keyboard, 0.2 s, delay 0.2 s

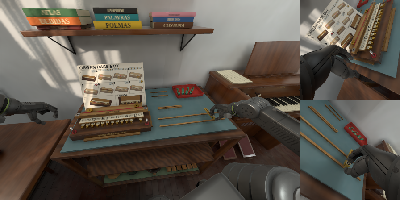R 369 441 376, 0 100 4, -15 -4 99, 19, tips 13 25 103, 19 57 105, 6 56 105, -8 34 49, -18 33 44. L -468 367 298, 0 100 0, -49 0 -87, 32, tips 12 -17 104, 20 -62 105, 5 -61 105, -8 -34 55, -18 -32 50. Base. Head -24 40. Camera 520, 0 64 77, 100 0 0

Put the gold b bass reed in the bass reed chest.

R> x15 ring -1 1 -1 L> x1
